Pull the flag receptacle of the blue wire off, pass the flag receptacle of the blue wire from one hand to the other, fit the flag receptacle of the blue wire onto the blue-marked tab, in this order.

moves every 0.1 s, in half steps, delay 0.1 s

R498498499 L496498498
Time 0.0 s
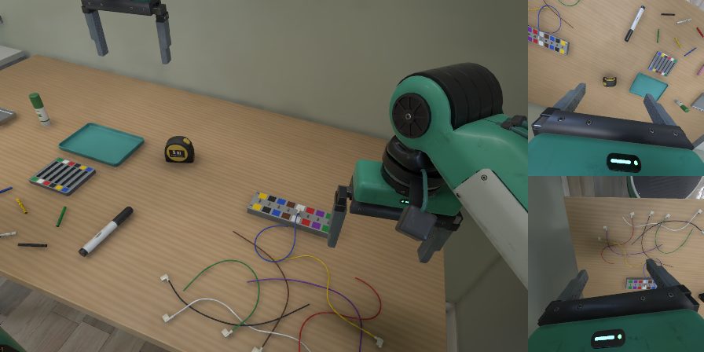C543 R544592317499600500401499516110e578566235 L445567398500600499401500517110e360525362

R498502499 L496502498
R496514498e501514503 L499514497e504518500
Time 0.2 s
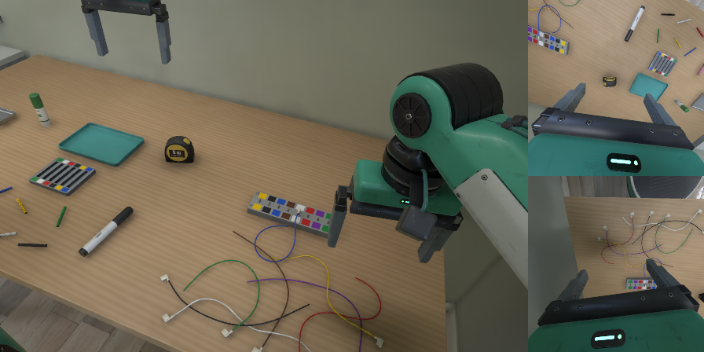C543 R544592317499600500401499516110e578566235 L445567398500600499401500517110e360525362

R497528497e501532503 L499530497e504534500
R499542497e500542500 L498544499e504546502
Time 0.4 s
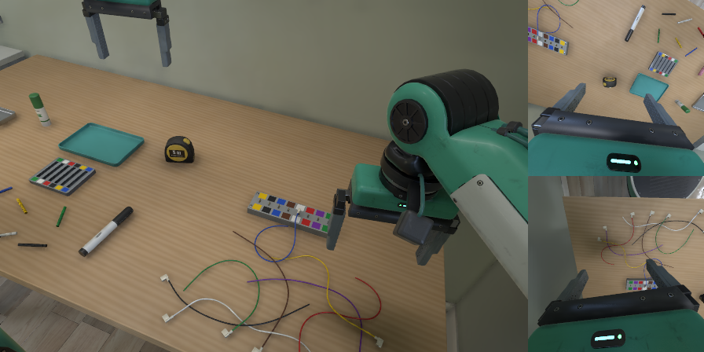C543 R543595317499600500401499516110e578568235 L445569398500600499401500517110e360526362

R498546499e500540500 L496548498e501548503
R496546498e500540500 L496546498e501548503
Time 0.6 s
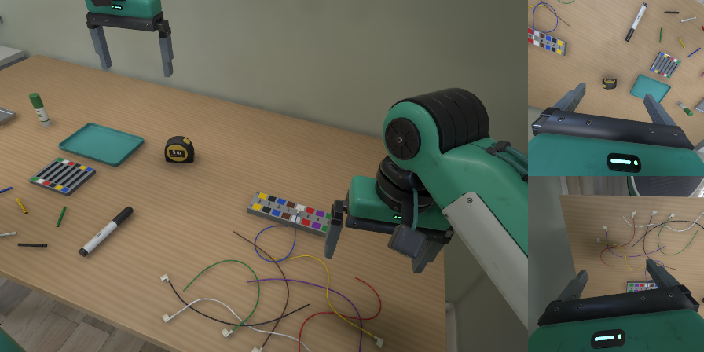C543 R544600317499600500401499516110e578572235 L445574398500600499401500517110e360530362

R496540498e499538502 L496540498e504544502
R498534499e501536503 L497534497e504538500
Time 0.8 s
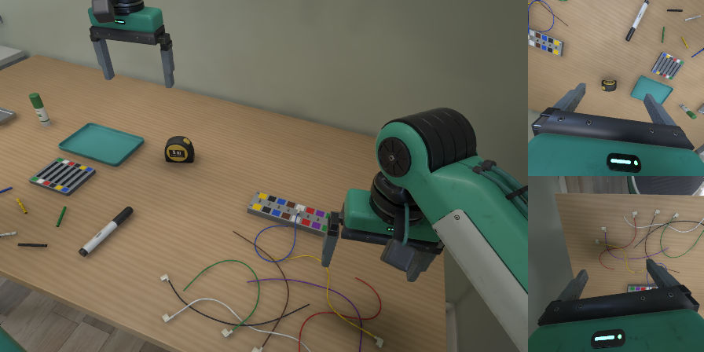C543 R544605317499600500401499516110e578577234 L445580398500600499401500517110e360535362

R499536497e501536503 L497536497e504540500
R499536497e501538503 L498538499e504542500
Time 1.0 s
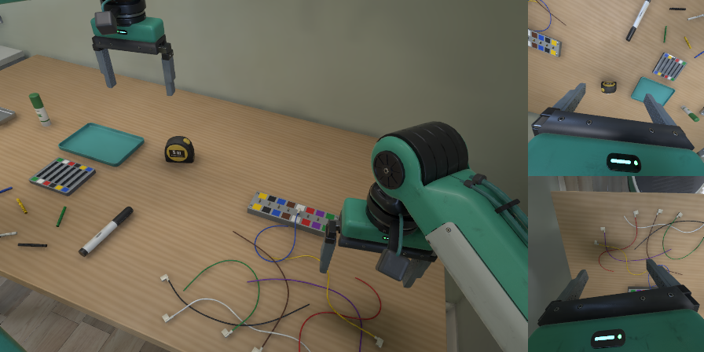C543 R544609317499600500401499516110e578581234 L445584398500600499401500517110e360539362

R496538498e501540503 L498538499e504544500
R498536499e501540503 L498538499e504544500
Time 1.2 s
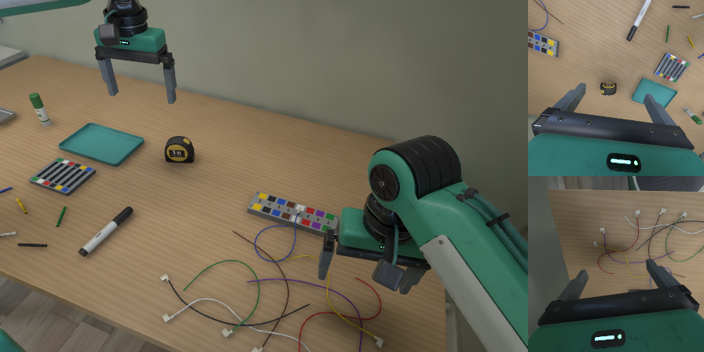C543 R544614317499600500401499516110e578585234 L445588398500600499401500517110e360544362

R498532499e500538504 L496532498e504540500
R496522498e502532505 L497522497e505532498
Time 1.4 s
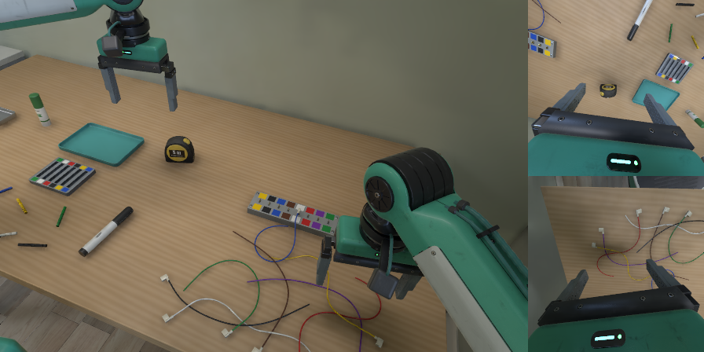C543 R544618317499600500401499516110e578590234 L445592398500600499401500517110e360548362

hold
hold
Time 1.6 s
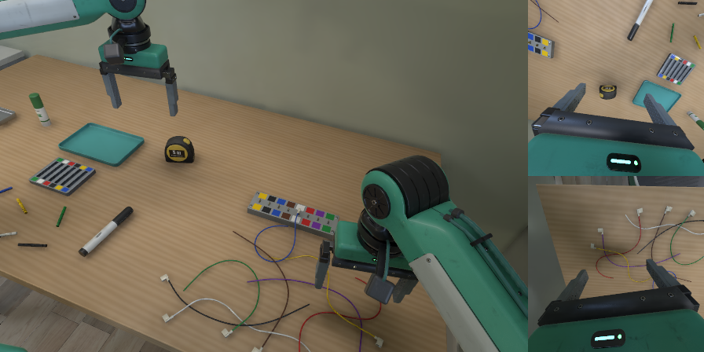C543 R543620317499600500401499516110e578594235 L445594398500600499401500517110e360552362

hold
hold
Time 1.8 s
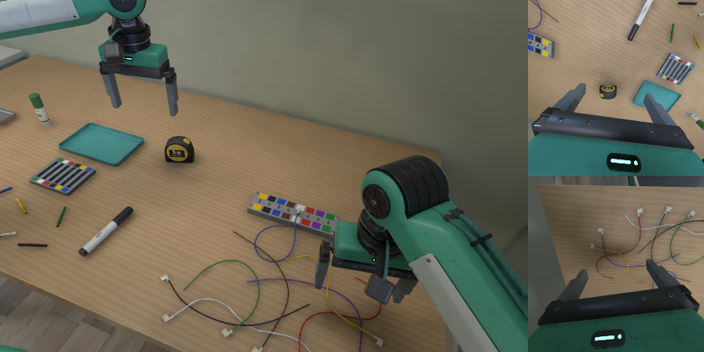C543 R543620317499600500401499516110e578594235 L445594398500600499401500517110e360552362

hold
R493500521497502501500 L519506491501502494500
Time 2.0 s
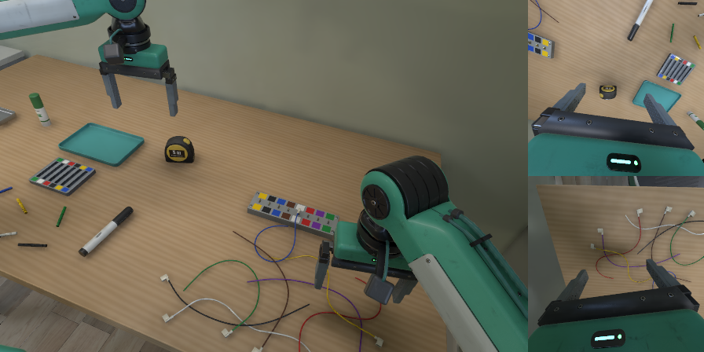C543 R543620317499600500401499516110e578594235 L445594398500600499401500517110e360552362

R485500546495504502494 L543516482503502488494
R477500575490506502500 L571528475505504480500
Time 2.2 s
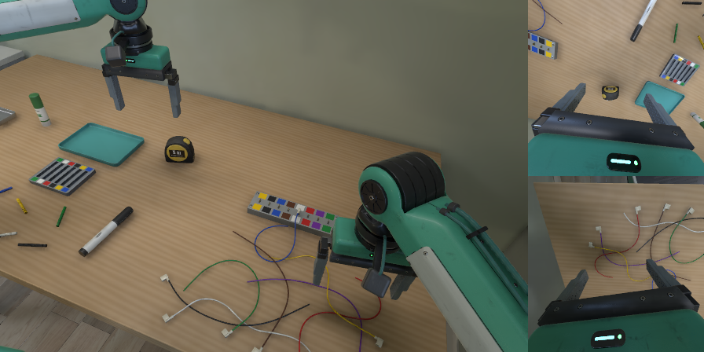C543 R543620320499600499401499516110e579592237 L448595397502600500402502518110e361552362

R471502592488508501476e496406604 L588534470505506476479e530526507
R467504601488510501500e482390611 L595538465505506474500e532526506
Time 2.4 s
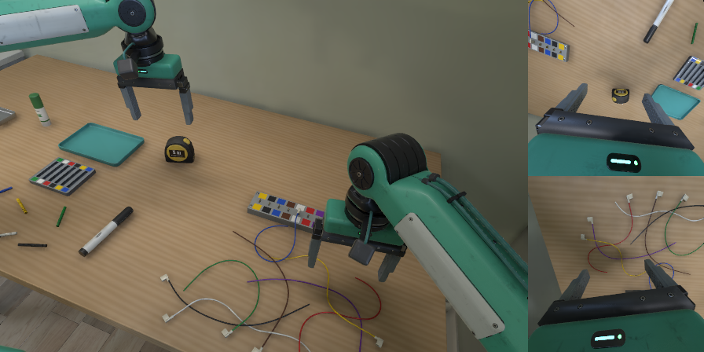C543 R540620329498600494402499519094e579586245 L457599394510599502402510519094e363555363

R469504600490510502477e471396612 L596540463506506472480e534530507
R469508600489510504500e464422618 L594540464506506472500
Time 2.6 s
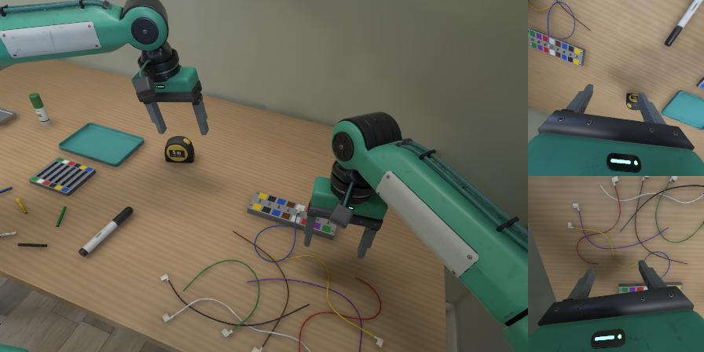C543 R537621340497599490403500523072e578574257 L467603391519598503404518521073e366557363

R469512600488510503478e456438621 L593542466506506472480
R469520600488510503500e444442622 L593548466506508472500
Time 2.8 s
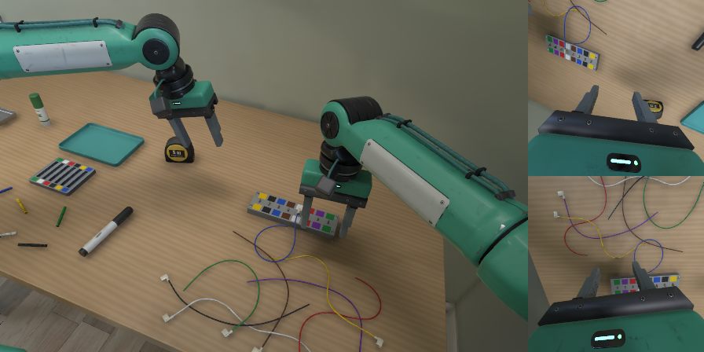C543 R534622351495599485404499527050e574565270 L477608387529596505407527524053e370560364

R469528596489510504478e438452617 L588552466506508472480
R474536581492510503500 L572554472507506475500
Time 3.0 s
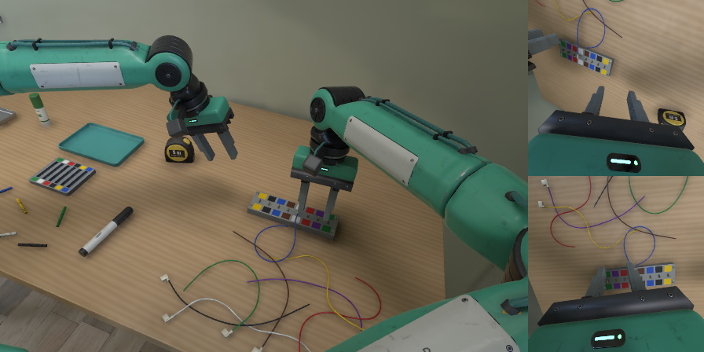C543 R531625362494598480405500530029e568558283 L488613384538592506411536527033e374565365

R481542562493508501494 L555552477506504478495
R488538536 L533542485504502486500
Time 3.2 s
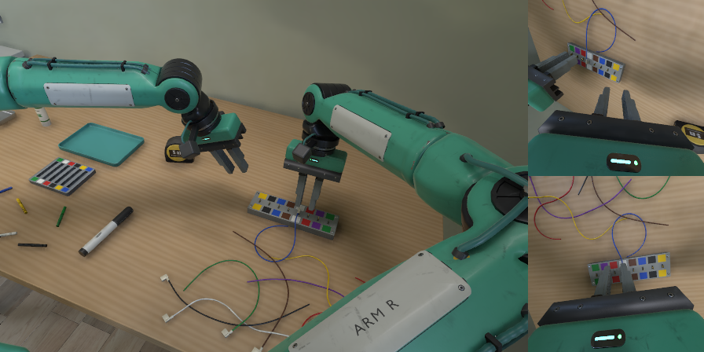C543 R528629370492597477406500534012e562555293 L495619381546588507414542530018e377569365

R493530515 L514530493
R497516503502500501500 L502514496
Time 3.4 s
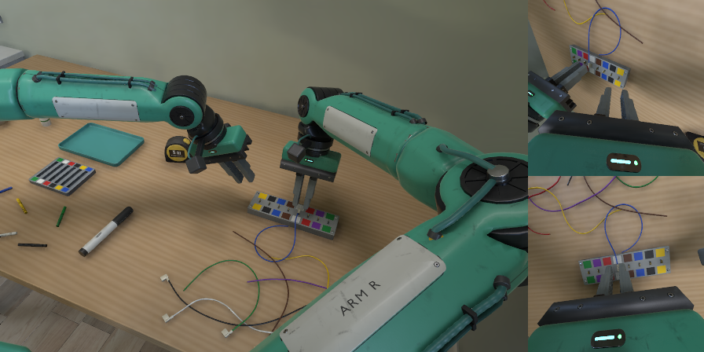C543 R527633373492597476406501534012e559557299 L498624380550587508416545531018e378573366

L499504497
hold
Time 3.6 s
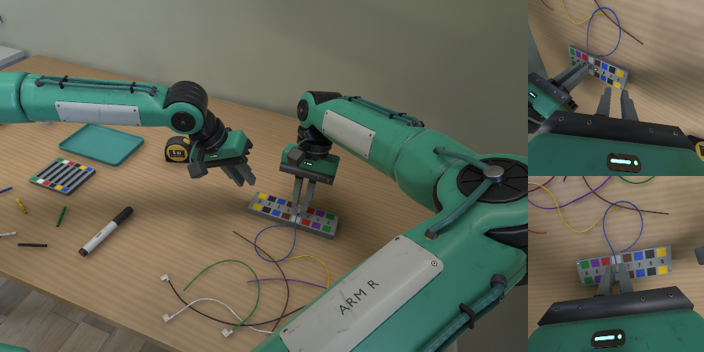C543 R527635374491597476406500534012e559558300 L499625380550586508416545531018e378574366

hold
hold
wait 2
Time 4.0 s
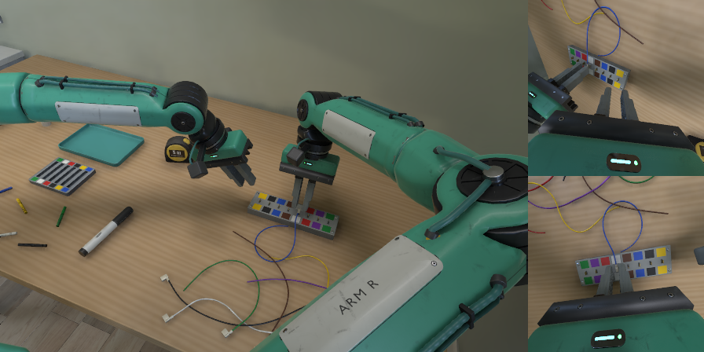C543 R527635374491597476406500534012e559558300 L499625380550586508416545531018e378574366

hold
hold
R497496497 L495496496
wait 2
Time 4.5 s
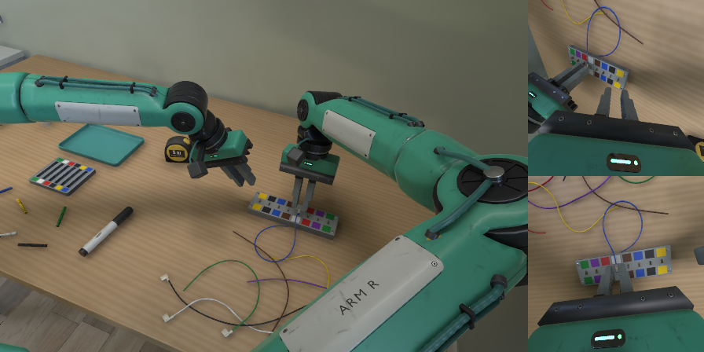C543 R527635374491597476406500534012e559558300 L498625380550586508416545531018e378574366

hold
R497506501
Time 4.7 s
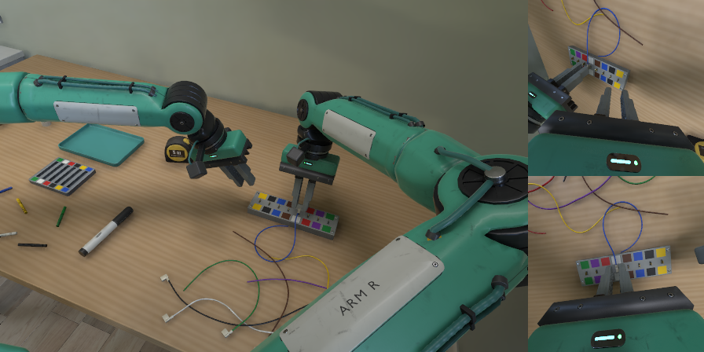C543 R527635373491597476406500534012e559557300 L498625380550586508416545531018e378574366

R498514504
R499518502
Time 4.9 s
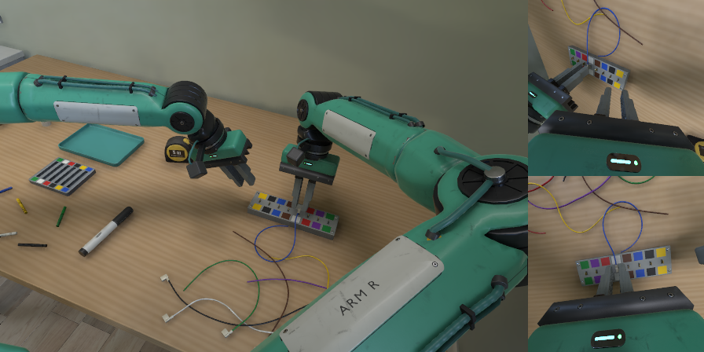C543 R527635374491597476406500534012e559558300 L498625380550586508416545531018e378574366

R498516499
R498510499
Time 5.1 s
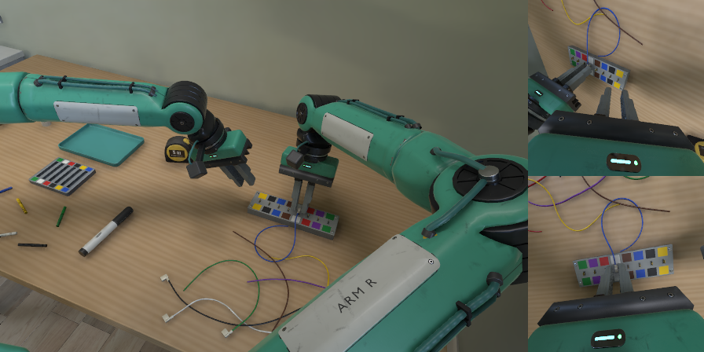C543 R527638374491597476406500534012e559558301 L498625380550586508416545531018e378574366

R498506499
hold
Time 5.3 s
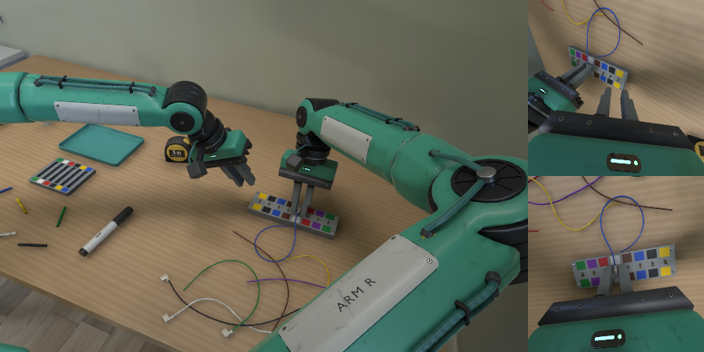C543 R527639374491597476406500534012e559559301 L498625380550586508416545531018e378574366

R499500497499500502500
R498498499499500502488
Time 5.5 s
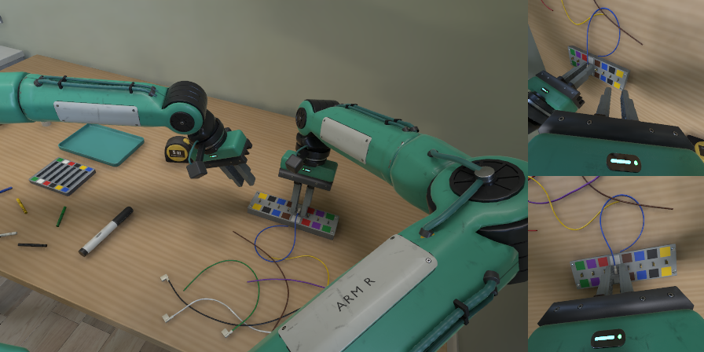C543 R527640374491597476406500534012e559559302 L498625380550586508416545531018e378574366

hold
R496496498
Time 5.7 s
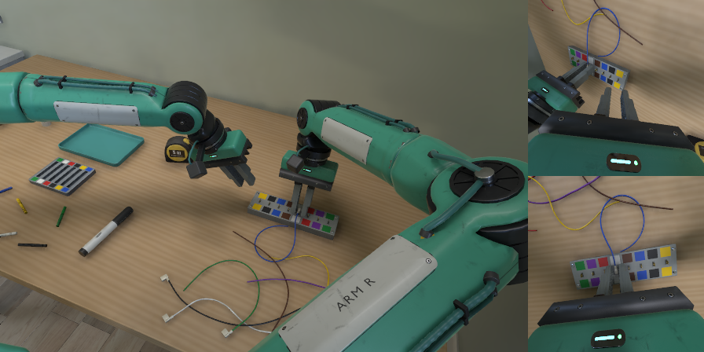C543 R527640374490596476406499534009e559560302 L498625380550586508416545531018e378574366

hold
hold
hold
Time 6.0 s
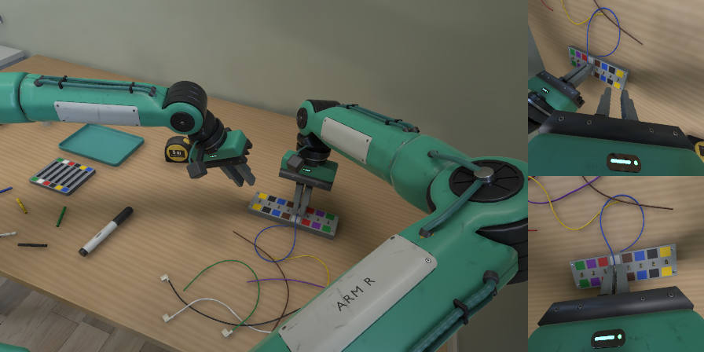C543 R527640374490596476406499534004e559559302 L498625380550586508416545531018e378574366

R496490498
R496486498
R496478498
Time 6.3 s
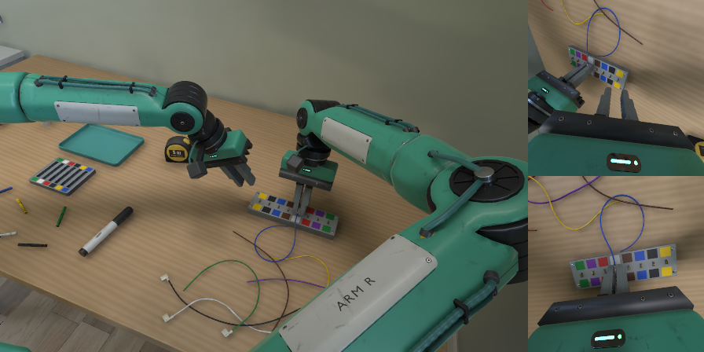C543 R527640374490596476406499534004e559559302 L498625380550586508416545531018e378574366

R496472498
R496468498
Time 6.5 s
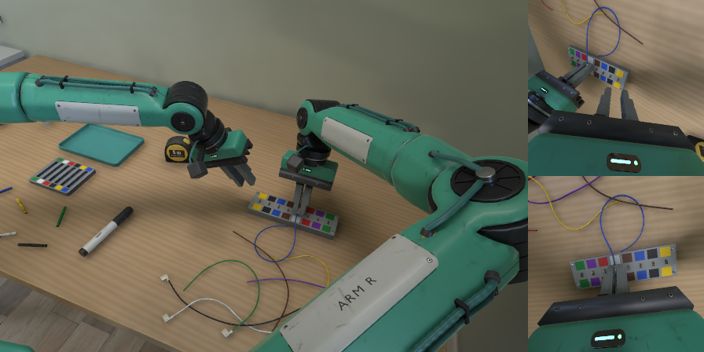C543 R527639374490596476406499534004e559559301 L499625380550586508416545531018e378574366

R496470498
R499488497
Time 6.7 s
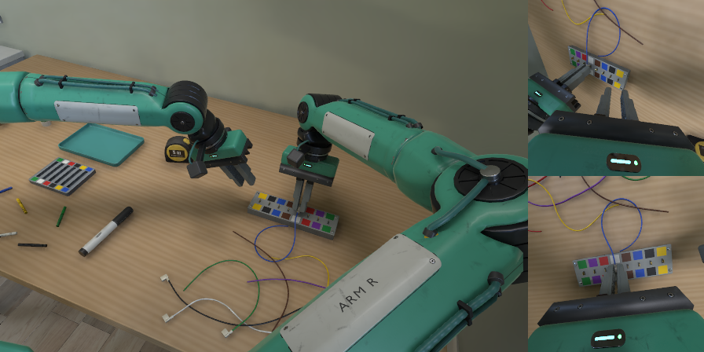C543 R527636374490597476406499534006e559558301 L498625380550586508416545531018e378574366

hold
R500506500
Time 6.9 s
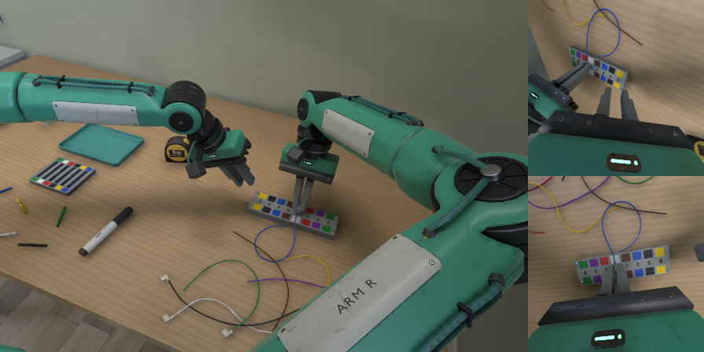C543 R527635374490597476406499534000e559558301 L498625380550586508416545531018e378574366

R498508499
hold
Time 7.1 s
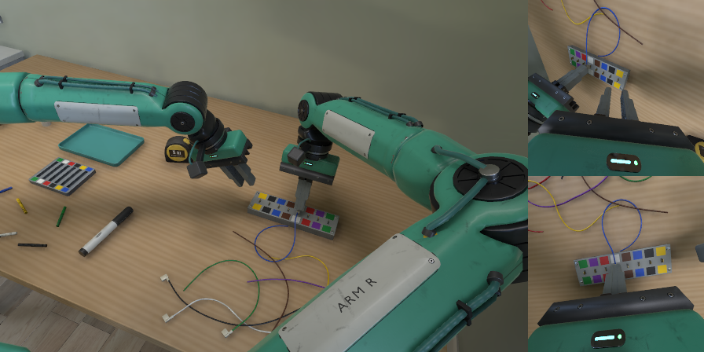C543 R527636374490596476406499534000e559558301 L498625380550586508416545531018e378574366

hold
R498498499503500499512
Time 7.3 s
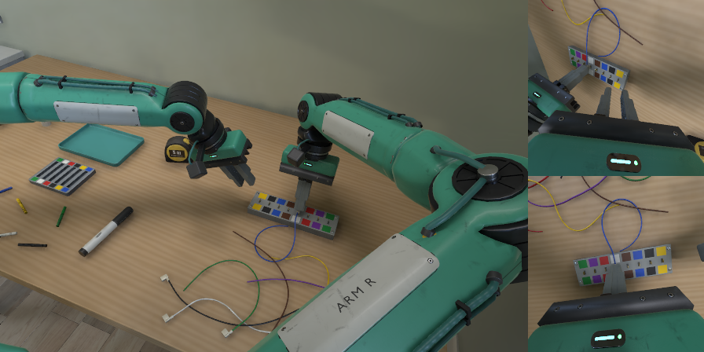C543 R527636374490597476406499534000e559558301 L498625380550586508416545531018e378574366

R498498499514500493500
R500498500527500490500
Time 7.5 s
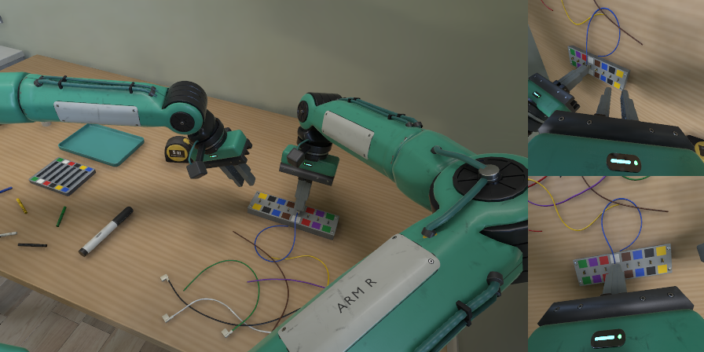C543 R527636375491597477406499534000e559558301 L498625380550586508416545531018e378574366

R501498498534500489500
R498498499532500488500
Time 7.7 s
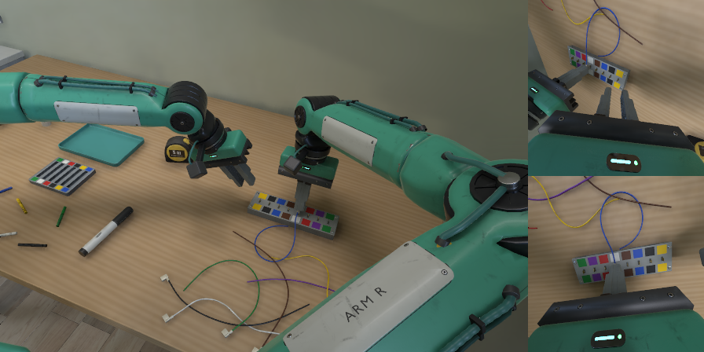C543 R527636375495599488406499534000e560557297 L498625380550586508416545531018e378574366

R498504499521500492500
R498510499
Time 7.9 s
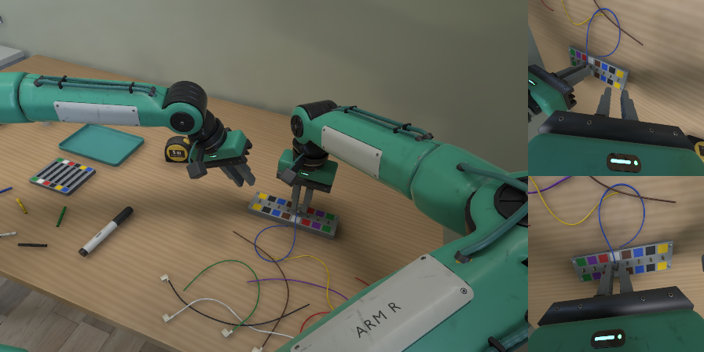C543 R527636375499600499406499534012e563556293 L498625380550586508416545531018e378574366

R498514499
R496512498
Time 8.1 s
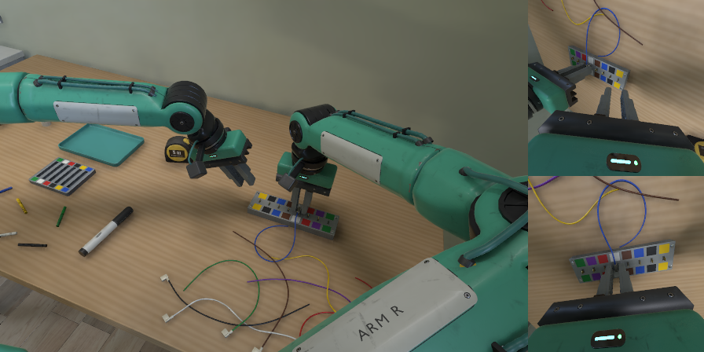C543 R527638375499600501406499534012e563556291 L498625380550586508416545531018e378574366

R496508498
R498504499
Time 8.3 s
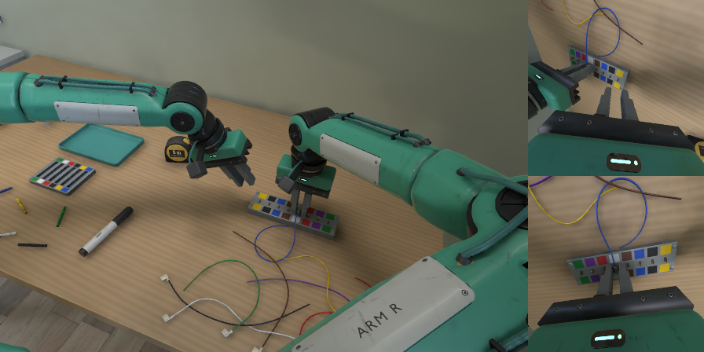C543 R527640375499600501406499534012e563557292 L498625380550586508416545531018e378574366

hold
R499498497
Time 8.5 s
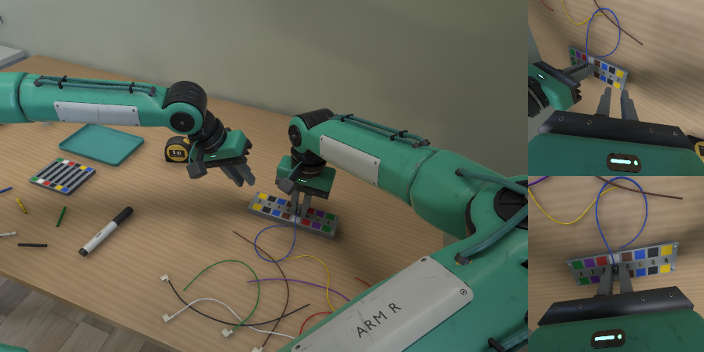C543 R527640375499600501406499534012e563557292 L498625380550586508416545531018e378574366

R497498497500500500488
hold
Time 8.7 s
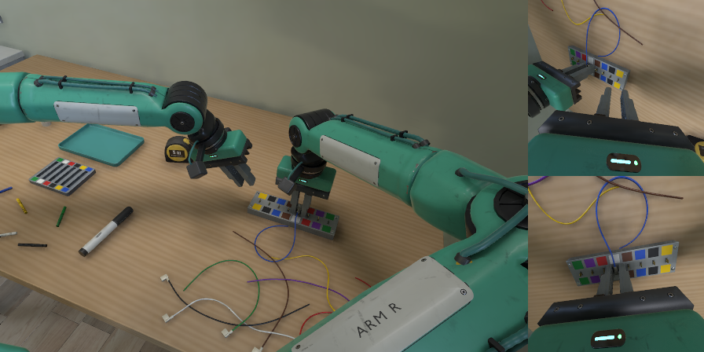C543 R527640375499600501406499534012e563557292 L498625380550586508416545531018e378574366

hold
hold
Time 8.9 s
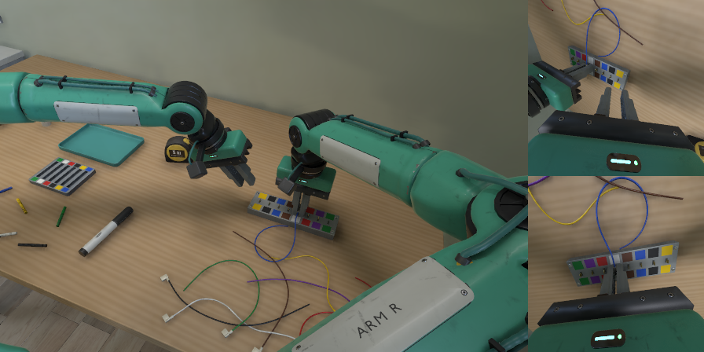C543 R527640375499600501406499534004e563557292 L498625380550586508416545531018e378574366

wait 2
R498492499
R498486499
R498482499
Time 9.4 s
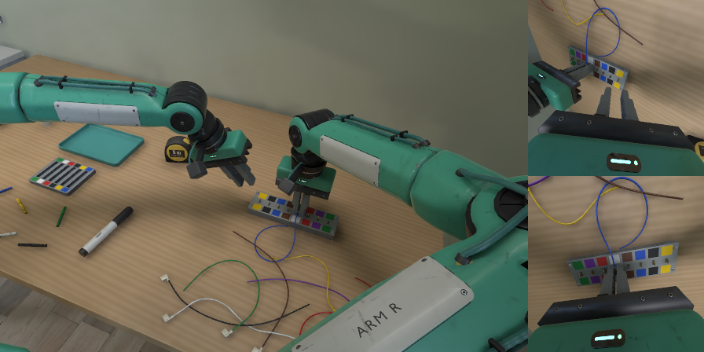C543 R527640375499600500406499534004e563557292 L498625380550586508416545531018e378574366

R498476499
R498478499
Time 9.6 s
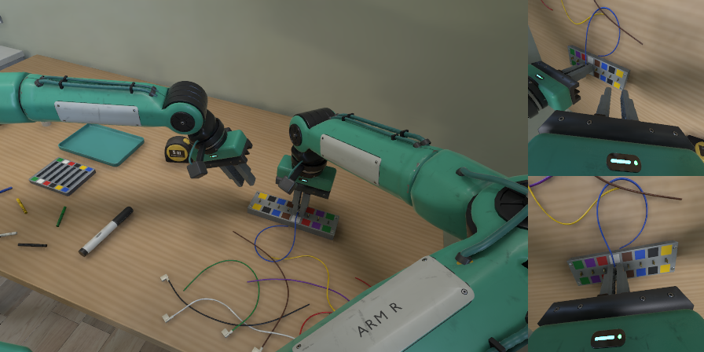C543 R527639375499600500406499534004e563557292 L498625380550586508416545531018e378574366

R498490499
hold
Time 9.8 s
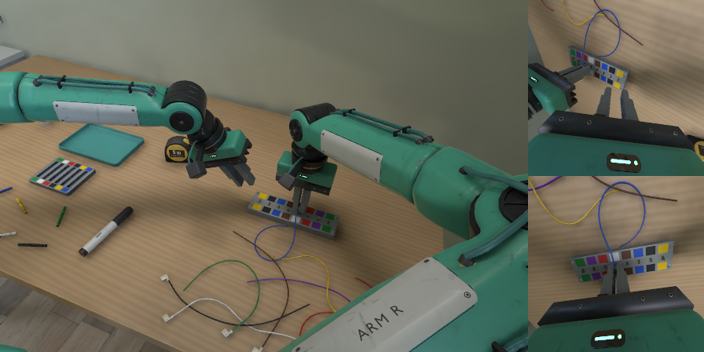C543 R527637375499600501406499534004e563556291 L498625380550586508416545531018e378574366

hold
hold
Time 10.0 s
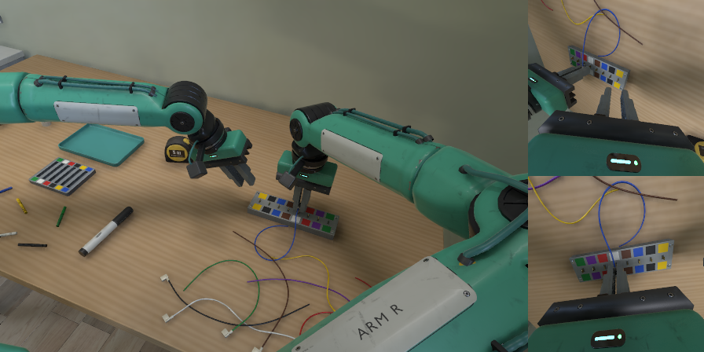C543 R527637375499600501406499534004e563556292 L498625380550586508416545531018e378574366

R499502497
R499508497
R499510497
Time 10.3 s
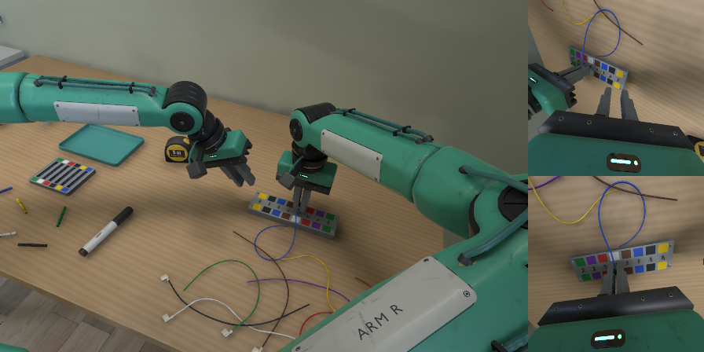C543 R527637375499600501406499534004e563556292 L498625380550586508416545531018e378574366

R496510498
R496508498
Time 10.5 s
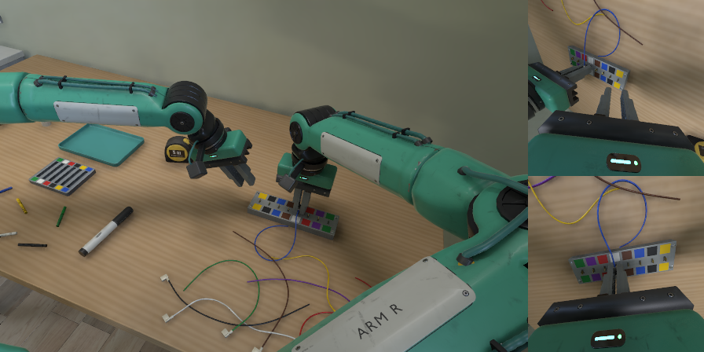C543 R527639375499600501406499534004e563556292 L498625380550586508416545531018e378574366

R498506499
R498506499
